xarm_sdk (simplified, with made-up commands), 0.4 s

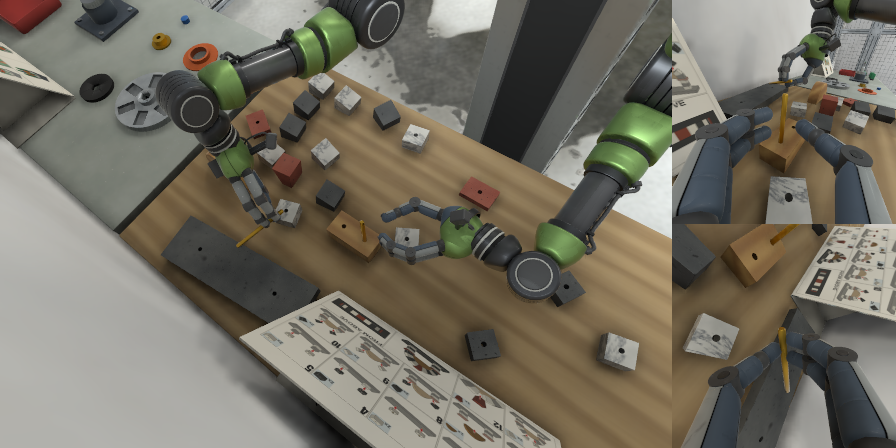R 550 -184 100, 24 73 -64, 40 53 75, 4, tips 0 -11 146, 12 10 147, -12 9 147. L 435 1 96, 55 -83 -9, -83 -55 0, 25, tips 0 22 146, 12 -21 147, -12 -21 147. Base. Camera 649 176 739, -23 -36 -91, -66 74 -13
right.set_servo_cartesian([549.7, -184.3, 99.7, 130.8, -9.8, 153.7])
right.set_gripper_position(26)
right.move_thumb(0.0, -11.4, 146.2)
right.move_index(11.5, 10.0, 146.9)
right.move_middle(-11.5, 9.3, 146.7)
left.set_servo_cartesian([435.1, 1.5, 95.6, -179.5, -84.9, -57.0])
left.set_gripper_position(171)
left.move_thumb(0.0, 21.6, 145.7)
left.move_index(11.5, -20.8, 146.6)
left.move_middle(-11.5, -21.0, 146.5)
base.move(0.0, 0.0, 0.0)

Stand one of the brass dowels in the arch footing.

right.set_servo_cartesian([565.0, -211.5, 94.8, 154.0, 2.1, 179.7])
right.set_gripper_position(0)
right.move_thumb(0.0, -5.4, 144.2)
right.move_index(11.5, 6.3, 145.9)
right.move_middle(-11.5, 6.3, 145.9)
left.set_servo_cartesian([435.3, 1.5, 95.4, -180.7, -84.8, -55.9])
left.set_gripper_position(173)
left.move_thumb(0.0, 21.8, 145.7)
left.move_index(11.5, -20.7, 146.8)
left.move_middle(-11.5, -20.6, 146.6)
base.move(-0.2, 0.0, 0.0)
